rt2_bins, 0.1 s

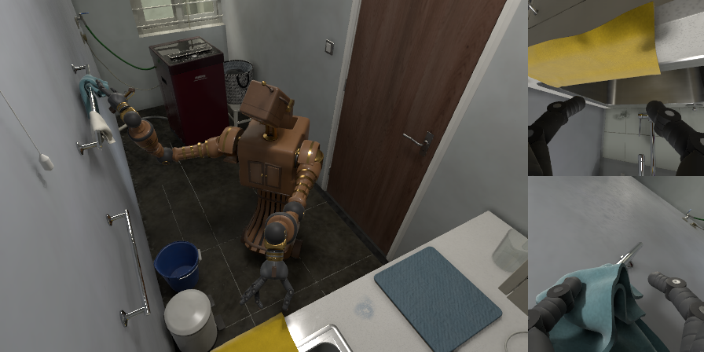R 271 -751 1353, -44 -82 37, -69 5 -72, 69, tips 0 -45 145, 23 103 129, 0 41 147, -23 102 129. L 876 271 1012, 72 19 -67, -26 97 0, 62, tips 0 41 145, 23 -103 129, 0 -39 146, -23 -101 131. Camera 1314 395 1998, -70 -24 -67, -32 95 -1

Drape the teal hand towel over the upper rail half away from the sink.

0 129 127 129 128 128 128 122 128 125 128 128 128 128 128 127 128 128 128 128 128 128 128 128 128 128 129 128 128 128 128 128 128 128 128 128 128 128 128
